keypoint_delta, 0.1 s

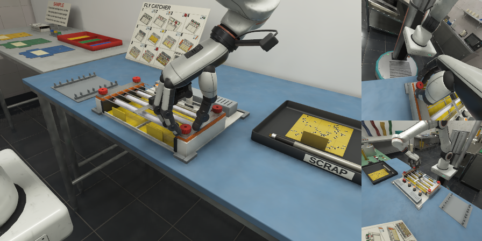R 17 297 490, 0 100 -2, -98 -1 -19, 28, tips 21 42 176, 34 91 177, 8 92 177, -14 60 80, -31 59 72. Base. Camera 380, 1 50 86, 100 -1 0

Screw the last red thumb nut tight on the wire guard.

R499484499529500514472499488t500482501i500517501m500517501r500499507l500498505 B500500500
